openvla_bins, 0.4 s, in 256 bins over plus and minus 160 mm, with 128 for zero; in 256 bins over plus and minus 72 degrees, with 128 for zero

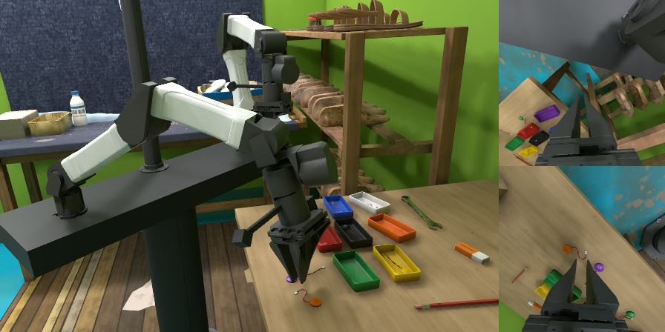R 84 194 676, 34 92 21, -66 7 75, 18. L 32 -106 1131, 5 94 33, 40 -32 86, 8. Camera 449, -5 -94 -34

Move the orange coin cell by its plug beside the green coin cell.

127 141 130 126 128 130 61 128 128 128 128 128 128 29
